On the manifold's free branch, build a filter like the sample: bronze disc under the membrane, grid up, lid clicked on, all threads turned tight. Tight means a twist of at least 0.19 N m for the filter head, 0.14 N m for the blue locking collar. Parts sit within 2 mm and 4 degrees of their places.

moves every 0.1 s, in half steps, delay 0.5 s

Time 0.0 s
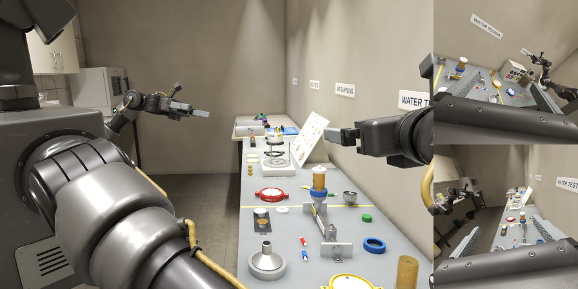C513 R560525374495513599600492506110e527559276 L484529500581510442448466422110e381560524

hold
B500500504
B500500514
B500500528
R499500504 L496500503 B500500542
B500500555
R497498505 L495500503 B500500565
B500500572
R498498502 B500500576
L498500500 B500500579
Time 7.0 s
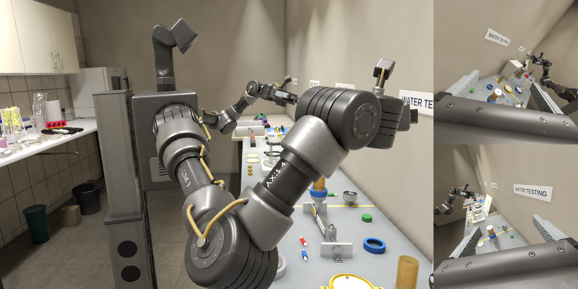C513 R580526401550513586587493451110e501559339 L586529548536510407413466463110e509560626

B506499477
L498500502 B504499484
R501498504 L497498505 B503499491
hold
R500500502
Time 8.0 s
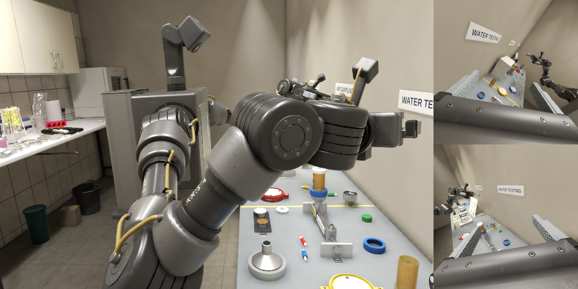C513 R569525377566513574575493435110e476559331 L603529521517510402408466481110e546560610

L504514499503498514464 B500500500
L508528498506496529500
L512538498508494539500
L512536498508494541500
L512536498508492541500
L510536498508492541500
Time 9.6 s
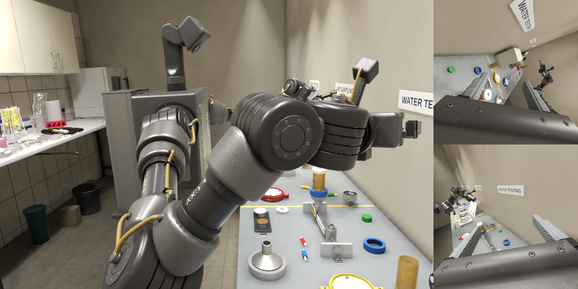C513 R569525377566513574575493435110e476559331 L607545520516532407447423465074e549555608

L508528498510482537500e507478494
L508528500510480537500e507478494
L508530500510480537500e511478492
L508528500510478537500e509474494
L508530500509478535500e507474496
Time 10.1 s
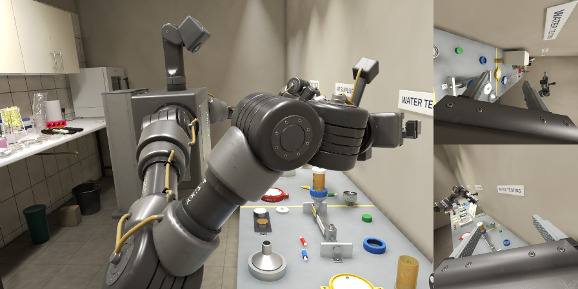C513 R569525377566513574575493435110e476559331 L609552520515543411478414454074e551549609

L506526501509478535500e505474495
L506526501509476535500e508480490
L508526500509476535500e512476487
L508528500511474533500e512478487
L508528500510474531500e513484485
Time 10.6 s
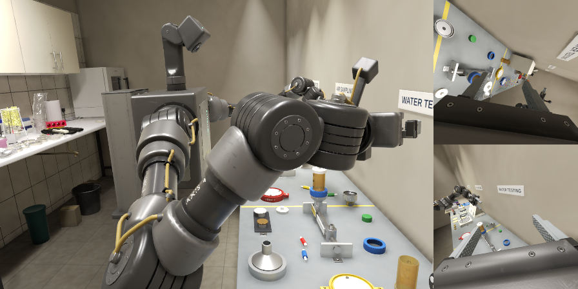C513 R569525377566513574575493435110e476559331 L611559519514554417512416447074e553544607

L506526501510474531500e511482485
L506526501508474531500e514478487
L507524503510472531500e510470488
L506526501510472531500e513476483
L506526501510470531500e512480481
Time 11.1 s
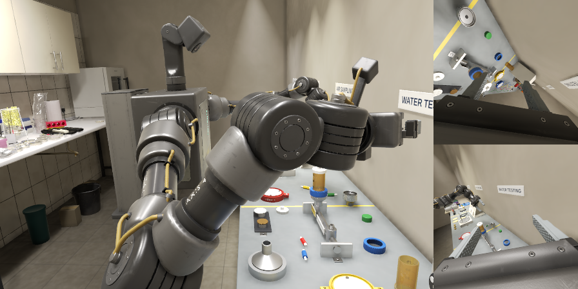C513 R569525377566513574575493435110e476559331 L613565520513563424545428447074e555539605

L506528501510470529500e511482482
L509526502512468528500e512478479
L509524502511470526500e514482477
L506526501511468526500e514484477
L506526501511468524500e512486479
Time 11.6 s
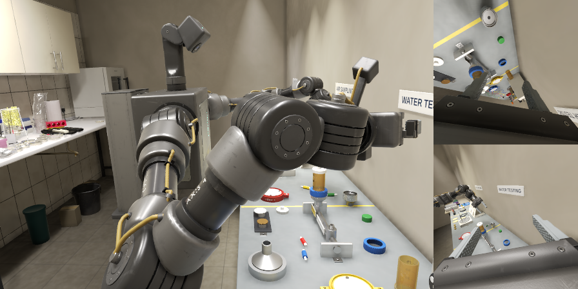C513 R569525377566513574575492435110e476559331 L615571520512572432572446455074e558534601

L506524501511468524500e513486475
L506526501511468524500e513484475
L508526500511466522500e511480473
L508528500513466522500e511478475
L507526503513464522500e511480473
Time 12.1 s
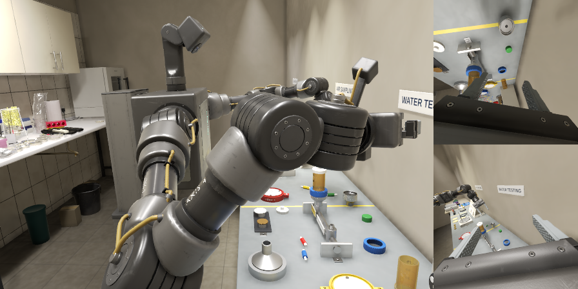C513 R569525377566513574575493435110e476559331 L617578520510580441591469472074e561530596

L507524503512464520500e512488469
L507526503512464520500e512490469
L508526500512464518500e512490467
L508526500512464518500e511488465
L508526500512464518500e511490465
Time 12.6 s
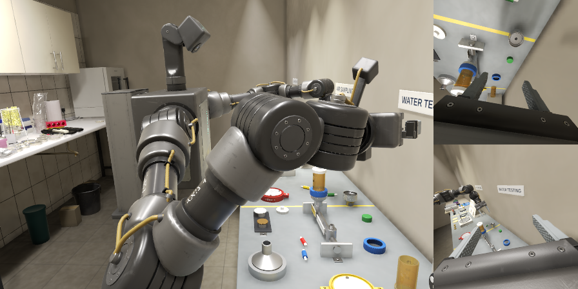C513 R569525377566513574575493435110e476559331 L618584520508587451599488497074e563526590

L507528503512462518500e511490463
L507528503513462516500
L506528501513462514500
L508526500513462514500e510498459
L508528500513462512500e509494455
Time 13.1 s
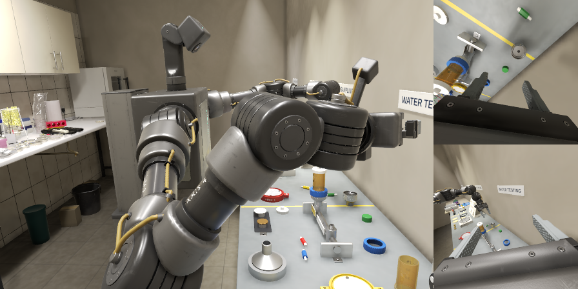C513 R569525377566513574575493435110e476559331 L620590520507592462597503525074e566523583

L509528502515462511500e509494453
L509528502514460509500e508498451
L509530502514460509500
L508530500514460509500
L508532500514460509500e507510445
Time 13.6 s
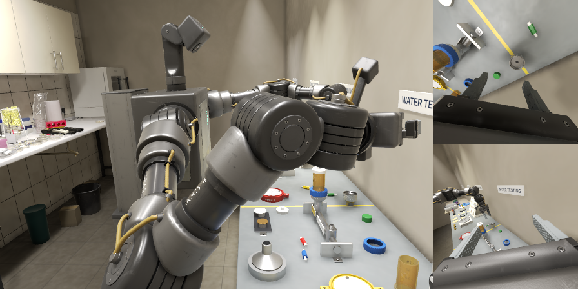C513 R569525377566513574575493435110e476559331 L622597521504596473583511554074e569522574

L510532500514460507500
L511532502513462505500
L509534502515460505500
L509534502515462503500e499524437
L506524501511474502500e501512455
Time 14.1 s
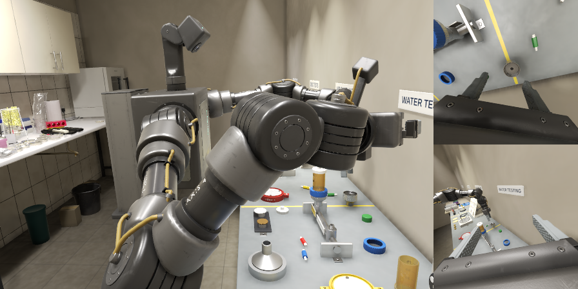C513 R569525377566513574575492435110e476559331 L624603521503599485561510579074e571523562

hold
hold
hold
hold
L504512499500498500500
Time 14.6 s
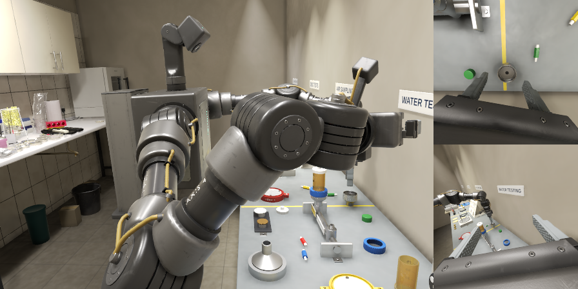C513 R569525377566513574575493435110e476559331 L626611521500600497532503595074e572527548

L506524499502494500500
L504524499
hold
hold
hold
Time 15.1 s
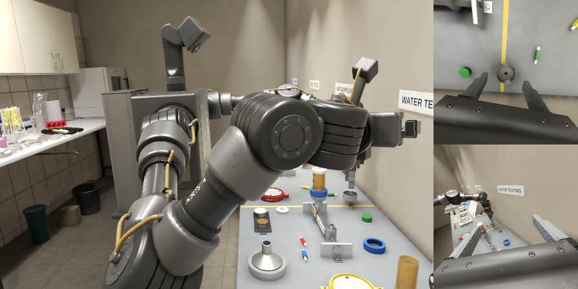C513 R569525377566513574575492435110e476559331 L627612521500600499527501596074e572528545

hold
L500512500
L502526500
L500542500
L500548502
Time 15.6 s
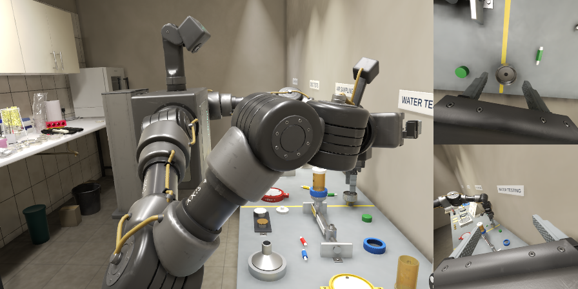C513 R569525377566513574575493435110e476559331 L628616521500600500524500597074e571531543

L500544502
L502532502
L502516500
hold
hold
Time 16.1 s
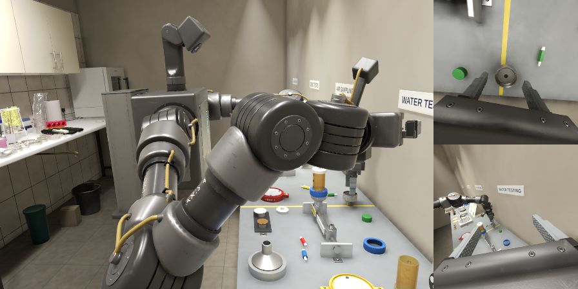C513 R569525377566513574575493435110e476559331 L628620521500600500525500597074e571534541

hold
L500500502500500502460
L500500502500500502460
L500500500500500500460
L500500500500500500460
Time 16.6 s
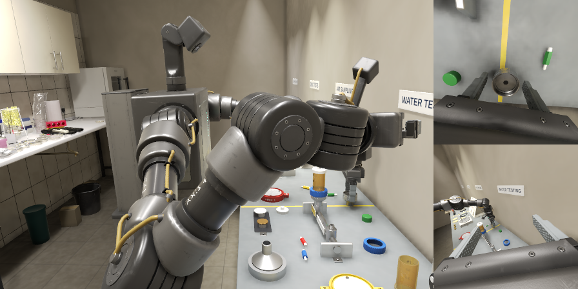C513 R569525377566513574575493435110e476559331 L628627521500600500525500597074e571539539

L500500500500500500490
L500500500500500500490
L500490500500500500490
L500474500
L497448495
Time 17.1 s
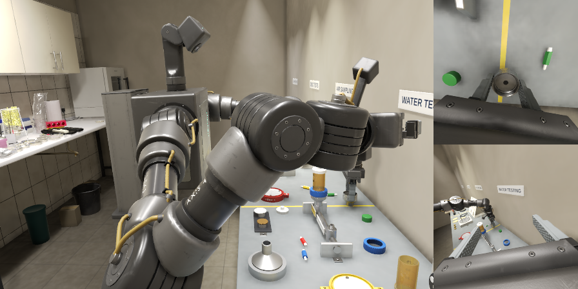C513 R569525377566513574575493435110e476559331 L628627521500600500524500597052e570539538

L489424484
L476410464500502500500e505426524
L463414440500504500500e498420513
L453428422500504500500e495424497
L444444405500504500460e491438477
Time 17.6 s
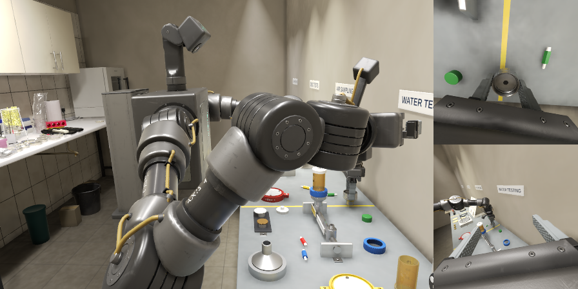C513 R569525377566513574575493435110e476559331 L628624521499600500525500597052e571538538

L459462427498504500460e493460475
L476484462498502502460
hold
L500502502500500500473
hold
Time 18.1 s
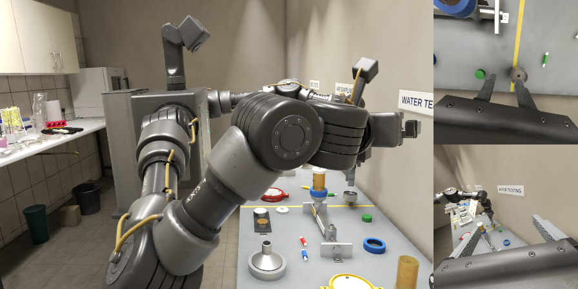C513 R569525377566513574575493435110e476559331 L621606509500600501526499596042e571522542

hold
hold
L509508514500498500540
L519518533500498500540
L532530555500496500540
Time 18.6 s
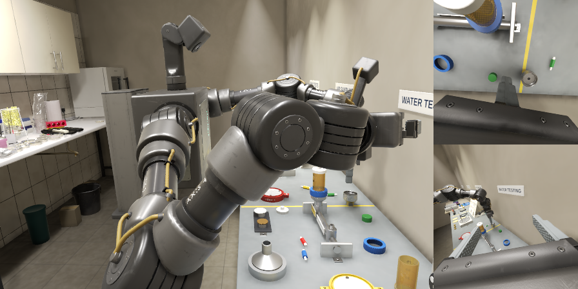C513 R569525378566513574575493435110e476559331 L617603502500600500528500596000e570517539

L540538567500494500540
L543544573500494500540
L542544567500494500539
L531540553
L521532534
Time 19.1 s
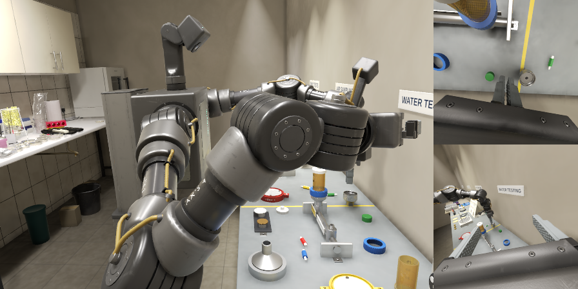C513 R569525377566513574575493435110e476559331 L619604505500600500527500596013e570518540

L510518518
hold
hold
hold
L500514500500498498500
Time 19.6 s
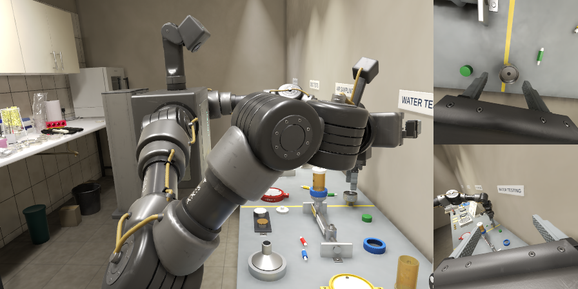C513 R569525377566513574575493435110e476559331 L628614520499600500523500597074e571527541

L500528500
L498544500
L500546500
L500544500
L500532498
L500518498
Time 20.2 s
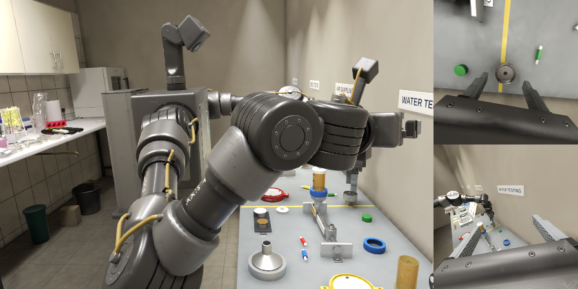C513 R569525377566513574575493435110e476559331 L629616522500600500523500597074e571530541

hold
hold
hold
L500500502500500500460
L500500502500500500460
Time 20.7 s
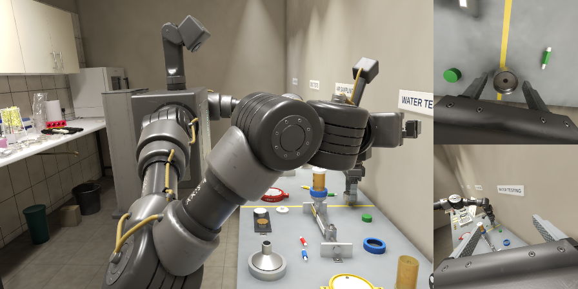C513 R569525377566513574575493435110e476559331 L628626521500600500522500597074e571537539

L500500502500500500460
L498500500500500500460
L498500500500500500490
L500500500500500500490
L500490500500500500490
L500474500
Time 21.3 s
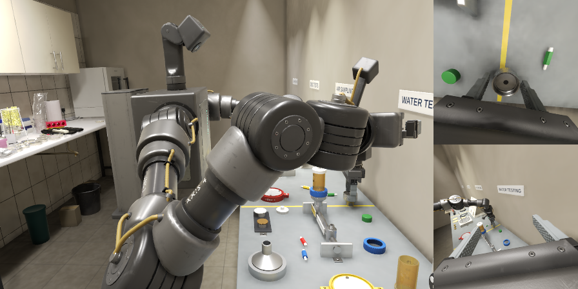C513 R569525377566513574575493435110e476559331 L628627521500600500522500597058e571538539

L497448495e504452520
L488424482500502500500
L476408462500504500500
L463408440498504500500
L453422420498504500500
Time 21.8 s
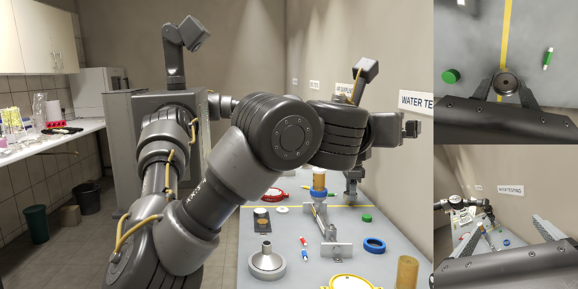C513 R569525377566513574575493435110e476559331 L628627521500600500522500597052e571538539

L446440407500506500500
L441456400500506500500e490460463
L440466396500506500500e488462449
L438474394500506502500e484468442
L435480393500506502500e483480436
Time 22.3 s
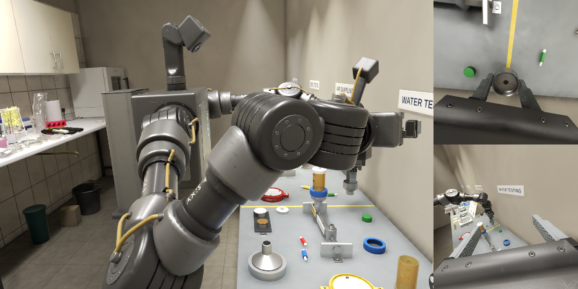C513 R569525377566513574575493435110e476559331 L625611516501600500524500597052e571524543

L435488393e482494432
L437492392500504500500e479500427
L437498392500506500500e474502422
L437502392498506500500e471508418
L440508398498506500500e467510419
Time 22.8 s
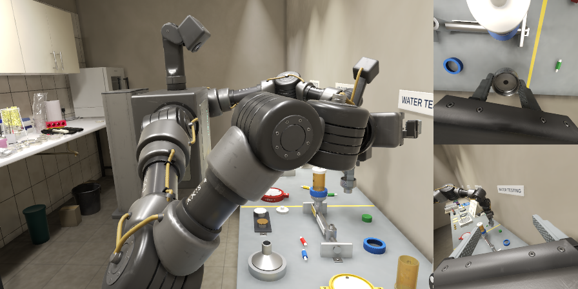C513 R569525377566513574575493435110e476559331 L612600492501600500528500596052e569515534

L444512407
L456514425
L469514449
L482512471
L492508489500502500500
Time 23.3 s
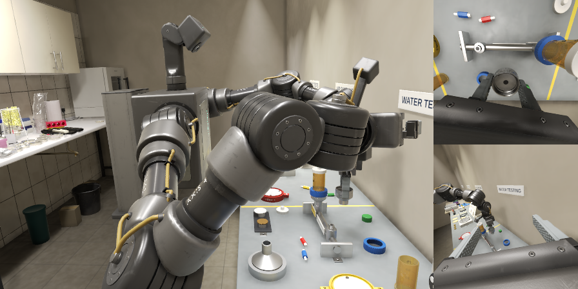C513 R569525377566513574575493435110e476559331 L597599467500600500532500595052e563514516

hold
hold
hold
L487502505
L477510509
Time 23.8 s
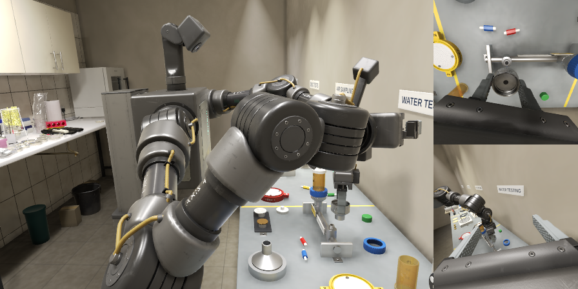C513 R569525377566513574575493435110e476559331 L588603451500600500534500594052e557518503

L472520512
L478528513
L487530507
L495528503
L500516500
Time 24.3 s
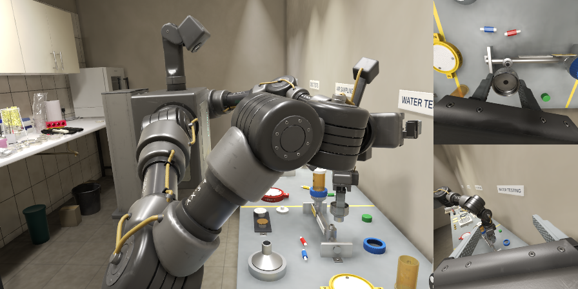C513 R569525377566513574575493435110e476559331 L586604451500600500534500594052e557519503

hold
hold
hold
L500504500500530500500
L500504500500562500500
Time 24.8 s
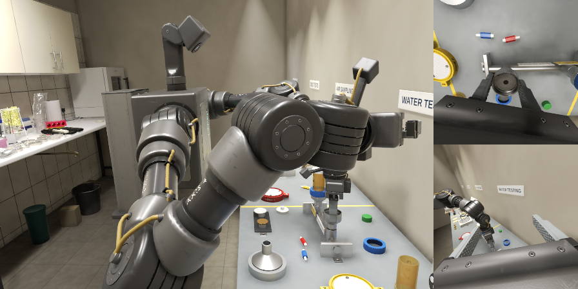C513 R569525377566513574575493435110e476559331 L583610453500600500534500594052e560522506

L500504500500594500500
L500504500500608500500
L500504500500618500500
L500504500500620500500
L500504500500622500500
L500504500500622500500e497494496
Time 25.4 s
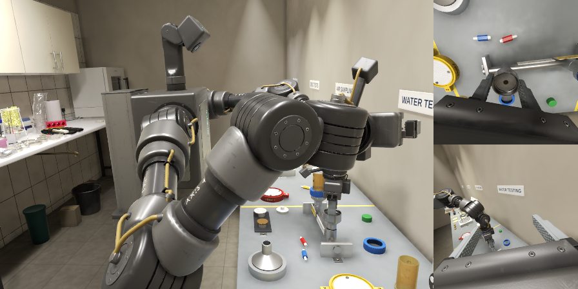C513 R569525377566513574575492435110e476559331 L583610452500600500550500587052e560521506

L500504502500622500500e502504502
L500504502500618500500
L500504502500592500500e500502498
L500504502500566500500
L500504502500546500500e502508502
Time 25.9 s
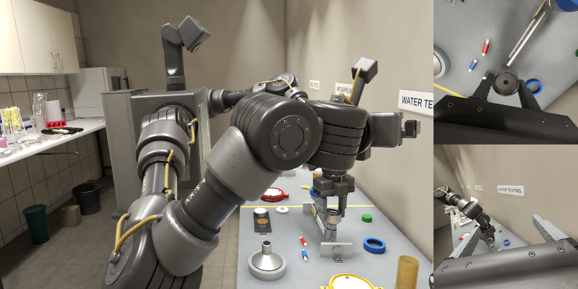C513 R568525377566513574575492435110e476559331 L582610452500600500599500515052e558516505

L500504502500542500500
L500504502500540500500e502508500
L500504502500546500500
L500504502500570500500e500502498
L500504502500596500500e500504498
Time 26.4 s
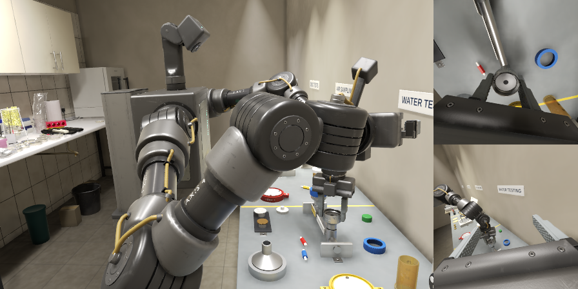C513 R568525377566513574575492435110e476559331 L582610452500600500579500438052e558516505

L500504502500614500500e500504498
L500504502500620500500e500502498
L500504502500622500500e500502498
L500504502500622500500e499504496
L500504502500622500500e499504496
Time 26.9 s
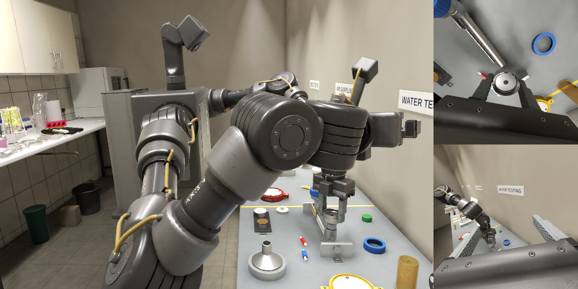C513 R569525377566513574575492435110e476559332 L582610452500600500550500413052e558516505

L502504502500622500500e500502498
L502504502500622500500e500502498
L502504502500622500500e500502498
L502504502500622500500e499504496
L502504502500622500500e499504496
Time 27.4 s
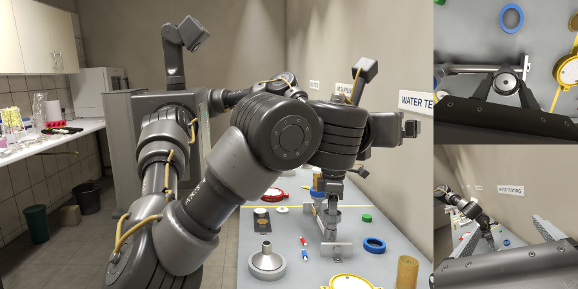C513 R569525377566513574575492435110e476559331 L582610453500600500460500408052e558516505

L502504500500622500500e499506496
L502504500500622500500e500504498
L502504500500620500500e500504498
L502504500500620500500
L502504500500608500500
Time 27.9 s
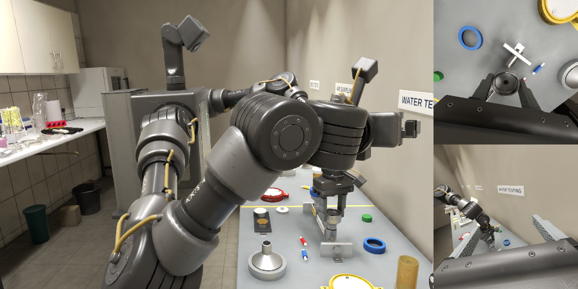C513 R569525377566513574575492435110e476559332 L582610453500600500402500481052e558516505

L500504500500592500500
L500504500500558500500
hold
hold
L500504500500502500500
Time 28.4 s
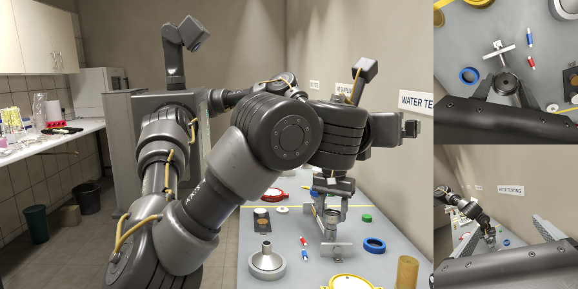C513 R569525377566513574575492435110e476559332 L582610453500600500428500570052e558516505

hold
hold
L500498500500500500500
hold
hold
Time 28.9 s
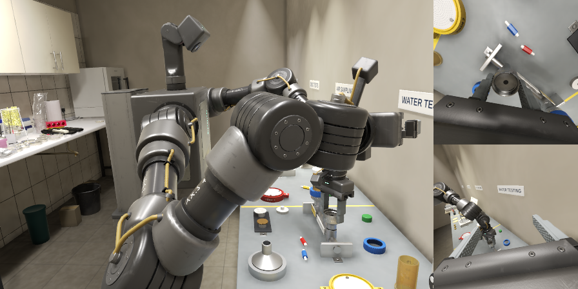C513 R569525377566513574575492435110e476559331 L583610453500600500464500593052e557513504

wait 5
L500500500500500500511
hold
hold
hold
L498500502500494500500
L500502502500468500500
L500506502500436500500
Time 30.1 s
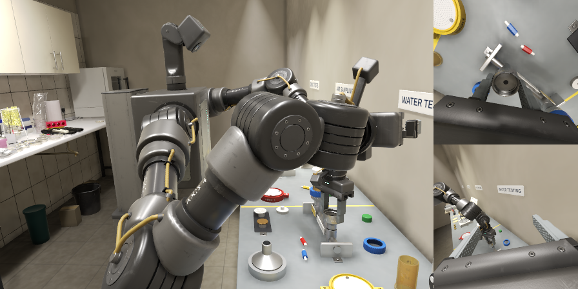C513 R569525377566513574575493435110e476559331 L583610453500600500464500593052e557513504

L500506500500406500500
L500502500500388500500
L500500500500380500500
L500500500500380500500
L498500500500380500500
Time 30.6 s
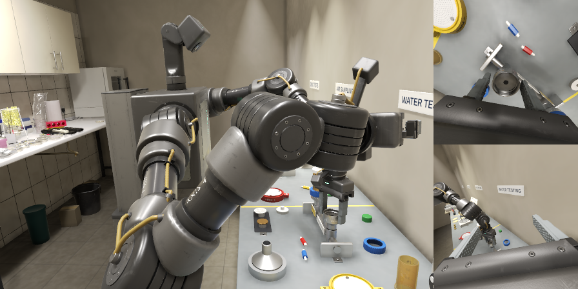C513 R569525377566513574575493435110e476559332 L582610453500600500458500591063e557513504

L500500500500378500500e502522500
L500500500502380500500
L500500500502380500500e500504498
L498500500500380500500e500498502
L500498500500378500500e500494502
